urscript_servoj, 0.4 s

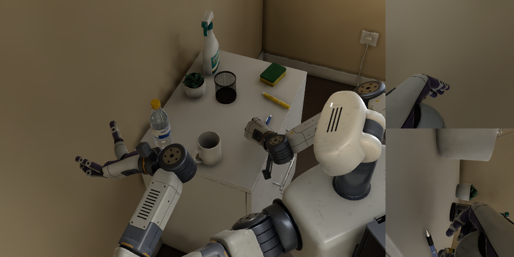R joints 69 24 -101 111 2 -90 40, 559 -71 40, 54 -58 -61, 76 64 7, 13, tips 15 27 124, 15 67 126, 6 44 74, -10 40 66, -21 39 60. L joints 39 103 -6 143 -136 101 13, 415 470 466, 97 24 4, 20 -88 43, 96, tips 15 12 123, 21 -106 124, 4 -106 125, -13 -107 122, -28 -104 102. Torso joints 588. Base. Camera -370 485 1360, 61 -20 -76, -42 -90 -9
servoj([1.2006, 0.4224, -1.7549, 1.9349, 0.0323, -1.5765, 0.6958]) # right
rq_move(220) # right
set_thumb([0.015, 0.027, 0.124]) # right
set_index([0.015, 0.067, 0.126]) # right
set_middle([0.006, 0.044, 0.074]) # right
set_ring([-0.010, 0.040, 0.066]) # right
set_little([-0.021, 0.039, 0.060]) # right
servoj([0.6753, 1.7940, -0.1076, 2.4930, -2.3693, 1.7602, 0.2292]) # left
rq_move(0) # left
set_thumb([0.015, 0.012, 0.123]) # left
set_index([0.021, -0.106, 0.124]) # left
set_middle([0.004, -0.106, 0.125]) # left
set_ring([-0.013, -0.107, 0.122]) # left
set_little([-0.028, -0.104, 0.102]) # left
set_torso([0.588])
set_base([0.000, 0.000, 0.0000])

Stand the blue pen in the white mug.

servoj([1.1564, 0.4142, -1.7899, 1.8664, -0.0220, -1.5216, 0.7342]) # right
rq_move(218) # right
set_thumb([0.015, 0.026, 0.124]) # right
set_middle([0.006, 0.044, 0.073]) # right
set_little([-0.021, 0.040, 0.059]) # right
servoj([0.6698, 1.7926, -0.1030, 2.4918, -2.3705, 1.7611, 0.2286]) # left
